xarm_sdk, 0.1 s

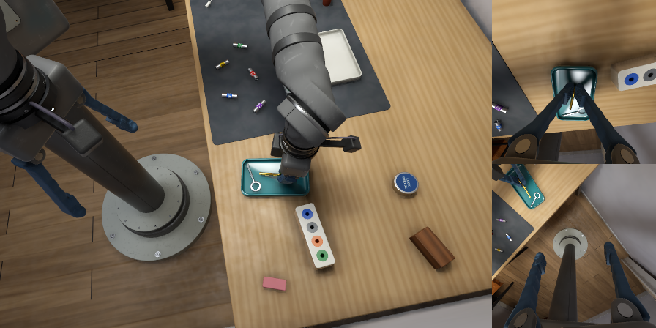R 416 0 271, 0 0 -100, 30 -95 0, 124. L 578 235 20, -10 -5 -99, 49 -87 0, 2. Camera 717 14 654, -32 27 -91, 77 64 -8
right.set_servo_cartesian([415.8, -0.1, 271.2, -180.0, 0.0, 17.4])
right.set_gripper_position(850)
left.set_servo_cartesian([578.2, 234.9, 19.9, -179.8, 6.3, 29.3])
left.set_gripper_position(14)

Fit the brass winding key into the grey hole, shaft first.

right.set_servo_cartesian([415.9, -0.1, 271.3, -180.0, 0.0, 17.4])
left.set_servo_cartesian([581.2, 233.4, 33.0, -181.2, 5.8, 27.4])
left.set_gripper_position(0)
